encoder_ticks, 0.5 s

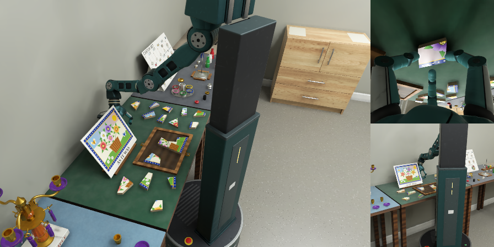R joints -23 38 39 31 -94 78, 463 199 22, -9 -19 -98, 58 -81 10, 49, tips 0 -39 149, 33 19 149, -19 11 144. Torso joints 715. Base. Camera -591 751 952, 56 -55 -62, -69 -72 2
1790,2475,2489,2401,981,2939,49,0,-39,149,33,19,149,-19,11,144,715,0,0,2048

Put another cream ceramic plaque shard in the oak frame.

1818,2456,2596,2400,892,2961,34,0,-27,145,19,11,144,-19,11,144,715,0,0,2048
